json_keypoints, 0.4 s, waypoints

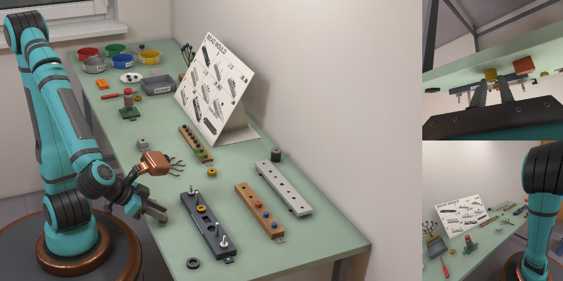R 334 -316 29, 78 -5 -62, 7 100 0, 25. Camera 130 -1571 1050, 23 82 -52, 97 -26 1
{"arm": {"points": [239.7, -309.7, 103.2, 332.2, -338.6, 28.9, 335.3, -293.8, 29.0]}}

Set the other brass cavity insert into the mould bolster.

{"arm": {"points": [287.3, -342.2, 145.1, 380.0, -361.0, 70.6, 381.9, -341.1, 70.6]}}
